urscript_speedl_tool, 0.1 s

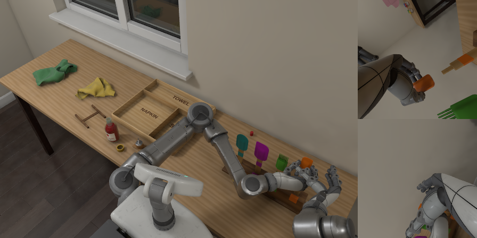R 387 872 606, -11 6 99, 94 32 8, 104, tips 9 -10 133, 25 112 135, 7 113 135, -11 113 131. L 408 1001 706, 64 2 77, -77 3 64, 33, tips 14 -25 134, 26 -73 135, 7 -74 135, -11 -46 60. Base. Camera 1285, -4 72 70, 100 5 0

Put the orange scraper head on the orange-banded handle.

speedl(in_tool([0.000, 0.000, 0.000, 0.00, 0.00, 0.00]), a=5) # right
rq_move(0) # right
set_thumb([0.000, 0.000, 0.000]) # right
set_index([0.000, 0.000, 0.000]) # right
set_middle([0.000, 0.000, 0.000]) # right
set_ring([0.000, 0.000, 0.000]) # right
speedl(in_tool([0.045, -0.002, 0.041, 0.00, 0.00, 0.00]), a=5) # left
rq_move(211) # left
set_thumb([0.000, 0.000, 0.000]) # left
set_index([0.000, 0.000, 0.000]) # left
set_middle([0.000, 0.000, 0.000]) # left
set_ring([0.000, 0.000, 0.000]) # left
set_base([0.000, 0.000, 0.00])
